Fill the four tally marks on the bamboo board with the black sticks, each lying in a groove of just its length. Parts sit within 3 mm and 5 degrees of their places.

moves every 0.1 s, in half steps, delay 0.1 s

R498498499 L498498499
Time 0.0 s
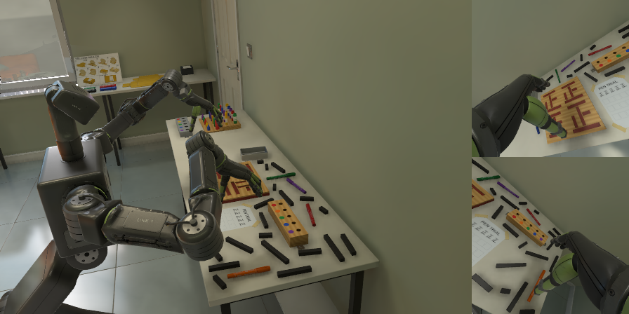C525 R493651503500600500594500534096t515488623i521606624m504606625r487607622l472604602e473627421 L462628599500600500407500464096t515512623i521394624m504394625r487393622l472396602e385618627

hold
Ri501500500r500489501l500498501
Ri502500500m501500500r500458494l502476507
Rm502500500r502436467l506446496
Rm502500500r503448447l507438468
Ri501500500r502476456l504462454
Rl502488462
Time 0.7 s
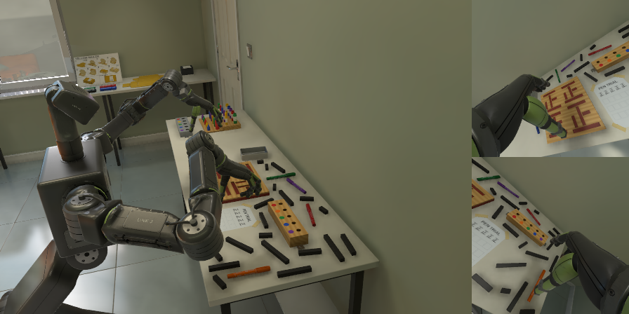C525 R493651503500600500594500534096t515488623i523606624m506606625r489543592l477551598e473627421 L462628599500600500407500464096t515512623i521394624m504394625r487393622l472396602e385618627

Rl500500484
Rr500501495l501500494
Rr500500498
Rr500500498 Li501500500r500511501l500502501
Rr500500498 Li502500500m501500500r500542494l502524507
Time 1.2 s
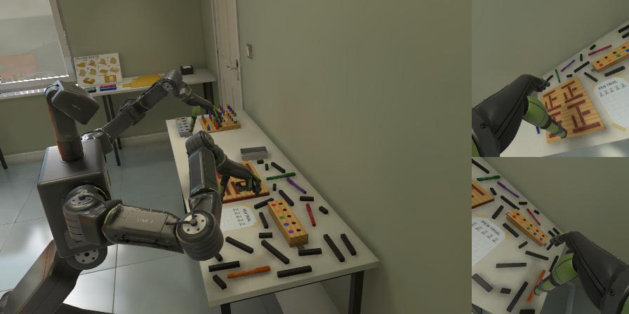C525 R493651503500600500594500535096t515488623i524605624m506606625r490540568l479539560e473627421 L462628599500600500407500464096t515512623i521394624m504394625r487393622l472396602e385618627

Rr500500498 Li502500500m502500500r502564467l506554496
Lr503552448l507562468
Lr502524453l504538454
Ll502512463
Ll500499483
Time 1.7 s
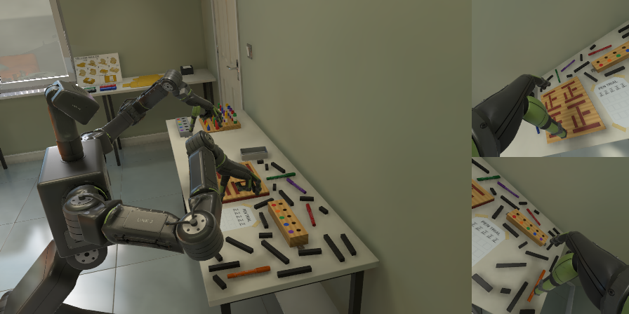C525 R493651503500600500594500535096t515488623i524605624m506606625r490540566l479539559e473627421 L462628599500600500407500464096t515512623i523394624m506394625r490460574l478462577e385618627

Lr500500498
Lr500500499
R496500501502500501500 Ll501500499
R491506505504498507500
R484510509507496512500
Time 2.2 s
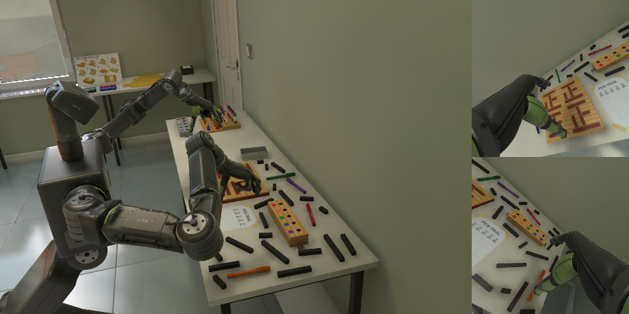C525 R493651503500600501594500534096t515488623i524605624m506606625r490540566l479539559e473628421 L462628599500600500407500464096t515512623i523394624m506394625r490460567l478461560e385618627

R477512514509496516500e499502496 Le500500500
R470516518511494520500e499502496
R464518522515494525500e498506492
R459516523518494530500e498506492
R451514527520496536500e497510488
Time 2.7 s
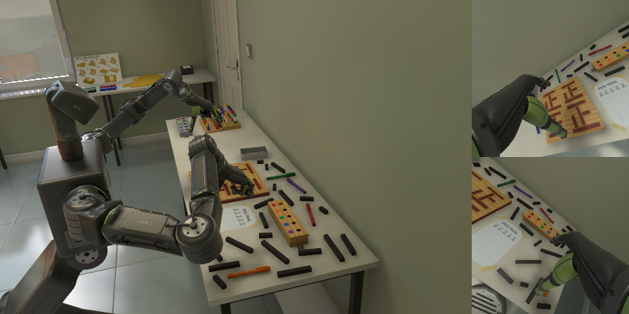C525 R486655508483598510591512539096t515488623i524605624m506606625r490540566l479539559e472629420 L462628599500600500407500464096t515512623i523394624m506394625r490460567l479461560e385618627

R446510531523498541500e497512488
R442502532527500547500e495512489
R440494533530502552500e494516491
R439482535531504556500e494516487 Le500496500
R443474536533508562500e494518485
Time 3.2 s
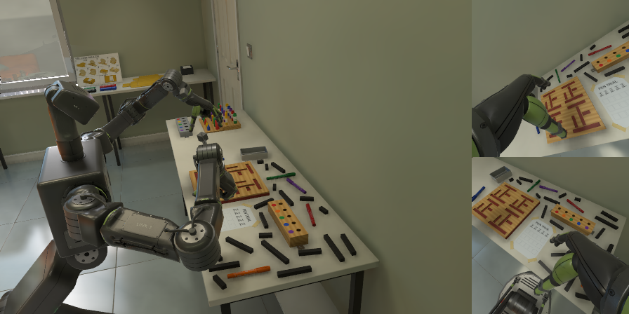C525 R470656518446578530580537547096t515488623i524605624m506606625r490540566l479539559e471632418 L462628599500600500407500464096t515512623i523394624m506394625r490460567l479461560e384618627

R451460534535514567500e492516486
R465444532534520572500e491514484
R481436530534524574500e490516486
R501434527533528578500e490522484
R525428524532534582500e490516484
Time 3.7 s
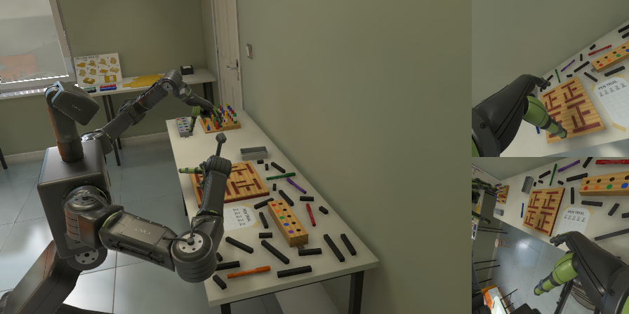C525 R458643529420519557554565554096t515488623i524605624m506606625r490540566l479539559e469636414 L462628599500600500407500464096t515512623i523394624m506394625r490460567l479461560e385618627

R550436516530538587500e490516484
R576440506528542590500e487516483
R599458498525546593500e487518483
R617478487521550594500e487516483
R629498478517552595500e490512484
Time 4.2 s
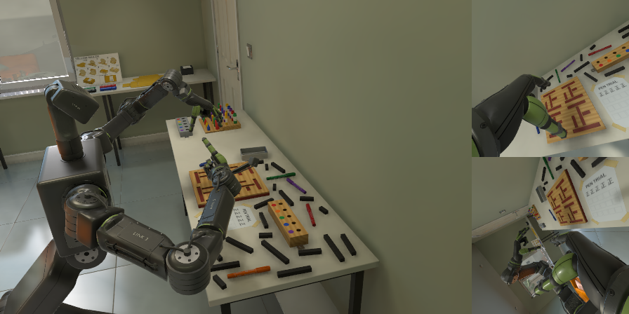C525 R476624533463447576514578561096t515488623i524605624m506606625r490540566l479539559e466640409 L462628599500600500407500464096t515512623i523394624m506394625r490460567l479461560e384618627

R634484474519548601500e496500493
R630466474525544607500
R619460472531540610500
R607472467535538609500
R595484460539536606500
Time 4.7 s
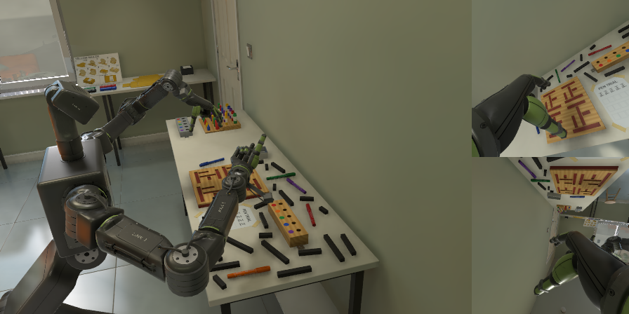C525 R515618526555442560474556579096t515488623i524605624m506606625r490540566l479539559e466639408 L462628599500600500407500464096t515512623i523394624m506394625r490460567l479461560e384618627

R578496458540534603500e509470512
R561504459543534600500e509464510
R545510461544536596500e506470507
R531514463543536590500e506474509
R518512466543534584500e504472507 Le498494501
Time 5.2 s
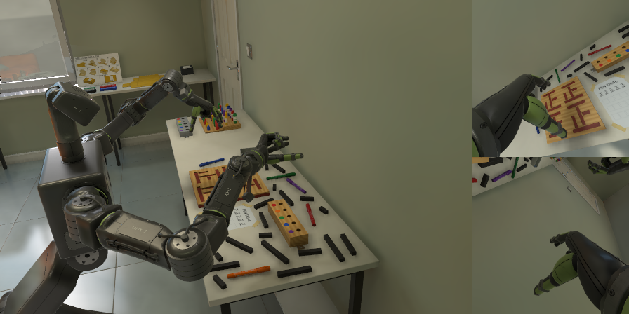C525 R537621514598506521480493598096t515488623i524605624m506606625r490540566l479539559e468631411 L462628599500600500407500464096t515512623i523394624m506394625r490460567l479461560e385619627

R508520469542534580500e505476509
R499530467535536576500e502478506 Le504504499
R495550458526536574500e497480497
R489568451519536571500e497490497
R481562451516536568500e497494495
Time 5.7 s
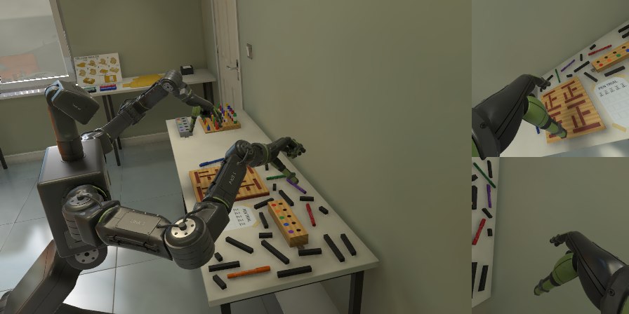C525 R539632503572569504531463587096t515488623i524605624m506606625r490540566l479539559e468624412 L462628599500600500407500464096t515512623i523394624m506394625r490460567l479461560e384618627

R474558457512534561500e497494495
R470546465510530553500
R469538469507526548500
R470530473505522542500
R472522479505520534500
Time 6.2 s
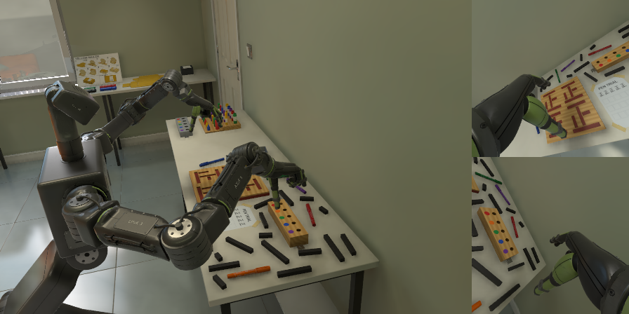C525 R531648492525597499571482568096t515488623i524605624m506606625r490540566l479539559e467623410 L462628599500600500407500464096t515512623i523394624m506394625r490460567l479461560e385618627

R477516483503516526500e497490497
R480510487501512520500e497490497
R485504492502508514500
R490502494500504508500
hold
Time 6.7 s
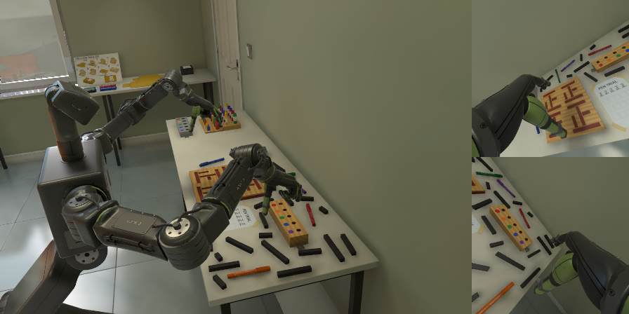C525 R524653488501600500582499557096t515488623i524605624m506606625r490540566l479539559e467622409 L462628599500600500407500464096t515512623i523394624m506394625r490460567l479461560e385618627

hold
R500498500500500500500
hold
L499498496t500495501i501508501m500506500
L502506485500506500500t500488501i501515501m500512500
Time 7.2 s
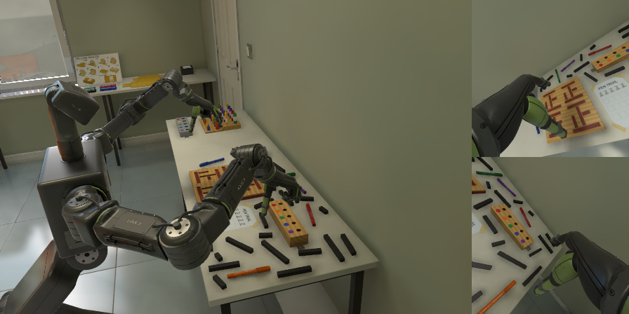C525 R524653488500600500583500556096t515488623i524605624m506606625r490540566l479539559e467622409 L462628599500600500407500464096t515512623i523395624m506394625r490460567l479461560e385618627

L504514470500516500500t500488501i500514501m500512500
L507526450500524500500t500487500i500511500m500512500
L512534435499530498500t500488500i500511500m500512500
L513538426499536498500t500487500i500511500m500512500
L514540422500538500500t500487500i500511500m500512500
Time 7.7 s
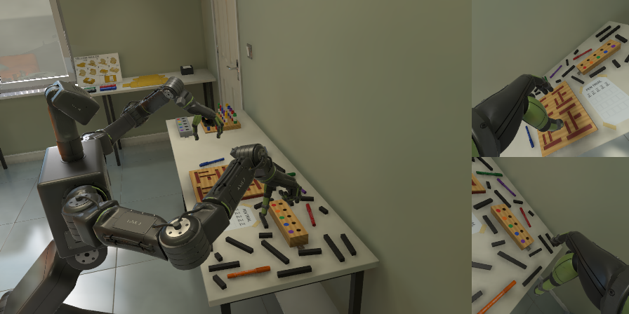C525 R524653488500600500583500556096t515488623i524605624m506606625r490540566l479539559e467622409 L465635587501600500401501484064t515493624i524416626m506413625r490460567l479461560e388621626

L514542420500538500500t500489500i500512500m500512500
L514542422499538498500t500490500i500511500m500512500
L515542424499538498500t500491500i500506500m500505500
L514542422500538500500t500498500i500504500m500505500e537518482
L514540422498538501500t500497500m500503500
